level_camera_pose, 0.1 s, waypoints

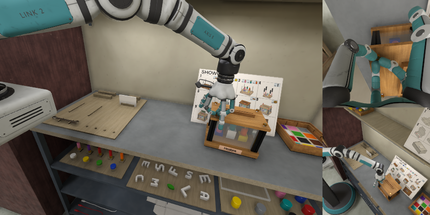R 256 314 563, 0 100 0, 98 0 18, 8, tips 0 -11 132, 89 -29 145, 8 11 132, -8 9 132, -89 -29 145. Base. Camera 486, 3 46 89, 100 -6 0
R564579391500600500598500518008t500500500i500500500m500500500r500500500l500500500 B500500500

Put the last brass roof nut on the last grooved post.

R564579391500600500598500519006t500499500m500501500r500501500l500499500
